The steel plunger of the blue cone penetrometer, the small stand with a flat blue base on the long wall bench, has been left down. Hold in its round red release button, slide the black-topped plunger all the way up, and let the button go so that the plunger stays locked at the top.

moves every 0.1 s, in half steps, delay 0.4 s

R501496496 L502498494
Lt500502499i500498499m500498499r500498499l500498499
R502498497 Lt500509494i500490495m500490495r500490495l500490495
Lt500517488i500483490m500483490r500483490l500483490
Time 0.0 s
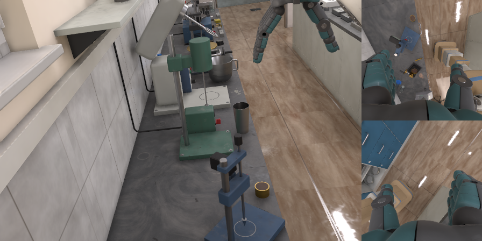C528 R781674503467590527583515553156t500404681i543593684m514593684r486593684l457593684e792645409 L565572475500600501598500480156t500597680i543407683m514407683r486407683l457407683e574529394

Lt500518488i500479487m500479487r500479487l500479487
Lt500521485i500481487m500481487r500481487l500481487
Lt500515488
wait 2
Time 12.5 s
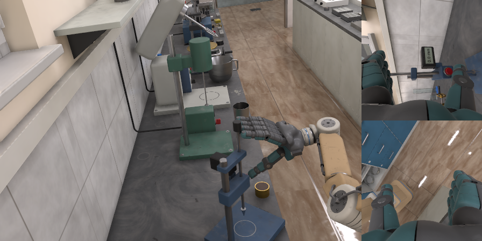C528 R781674503467590527583515553156t500404681i543593684m514593684r486593684l457593684e792645409 L536665495401513497512599507156t500603677i543395677m514396677r486395677l457396677e590665415

R501498496 L538504513t500506496i500496497m500496497r500496497l500496497
L527504507t500510492i500491493m500491493r500491493l500491493
L512502501
L504498498
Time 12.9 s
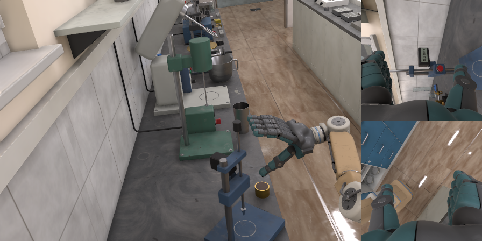C528 R781674503467590527583515553156t500404681i543593684m514593684r486593684l457593684e792645409 L547667500401513496512599507156t500606675i543396677m514396677r486396677l457396677e599667420

Lt500504497
hold
hold
hold
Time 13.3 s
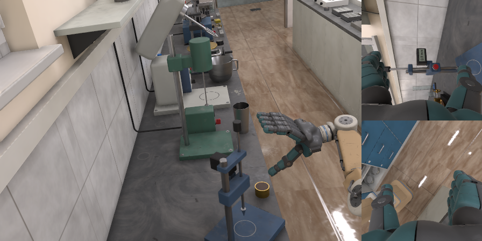C528 R782674503467590527583515553156t500404681i543593684m514593684r486593684l457593684e792645409 L551669502401513496512599507156t500612670i543389672m514389672r486389672l457389672e602667421

L501494496
L499492494
hold
L501494496
hold
L502496497
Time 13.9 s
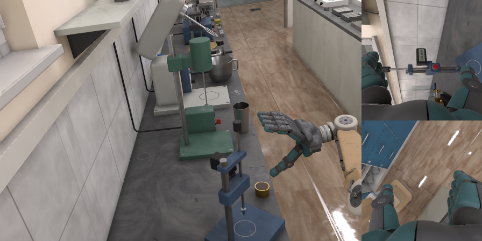C528 R782674503467590527583515553156t500404681i543593684m514593684r486593684l457593684e792645409 L551668502401513496513599507156t500616667i543387670m514387670r486387670l457387670e602667421

hold
hold
R501496496
hold
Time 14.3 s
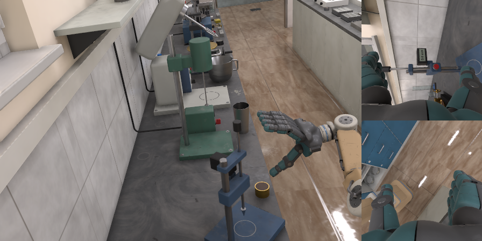C528 R781674503467590527583515553156t500404681i543593684m514593684r486593684l457593684e792645409 L551668501401513496513599507156t500616667i543387670m514387670r486387670l457387670e602667421

hold
hold
hold
hold
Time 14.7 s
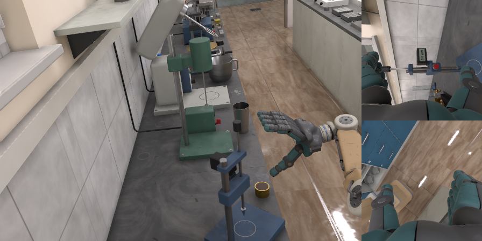C528 R781674503467590527583515553156t500404681i543593684m514593684r486593684l457593684e792645409 L551668501401513496512599507156t500616667i543387670m514387670r486387670l457387670e602667421

hold
hold
hold
hold
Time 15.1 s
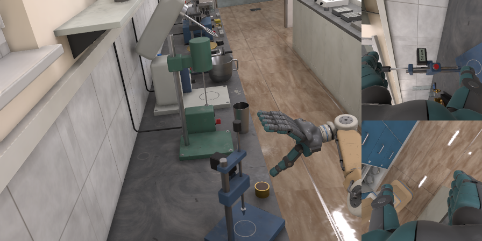C528 R781674503467590527583515553156t500404681i543593684m514593684r486593684l457593684e792645409 L551668501401513496512599507156t500616667i543387670m514387670r486387670l457387670e602667421

done
